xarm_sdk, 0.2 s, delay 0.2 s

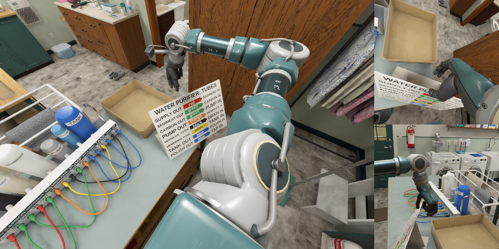R 426 -465 1170, -30 20 -93, 79 -50 -36, 41, tips 15 19 124, 24 75 125, 6 75 125, -10 41 66, -22 39 59. Base. Head -56 55. Camera 92 -67 1595, 32 -48 -82, -83 -55 0
arm.set_servo_cartesian([426.5, -465.1, 1169.5, -159.0, -0.8, 57.6])
arm.set_gripper_position(365)
arm.move_thumb(15.1, 18.7, 124.1)
arm.move_index(23.6, 74.9, 124.8)
arm.move_middle(6.5, 74.8, 125.1)
arm.move_ring(-9.9, 40.5, 65.8)
arm.move_little(-21.6, 39.3, 59.3)
base.move(0.0, 0.0, 0.0)
head.move(-56.4, 54.7)

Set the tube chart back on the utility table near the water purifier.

arm.set_servo_cartesian([406.9, -507.5, 1165.8, -156.7, -0.5, 67.9])
arm.set_gripper_position(366)
arm.move_thumb(15.2, 18.4, 124.1)
arm.move_index(23.6, 75.0, 124.8)
arm.move_middle(6.4, 74.8, 125.0)
arm.move_ring(-9.9, 40.5, 65.9)
arm.move_little(-21.3, 39.3, 59.4)
base.move(0.0, 0.1, 0.0)
head.move(-56.2, 54.7)
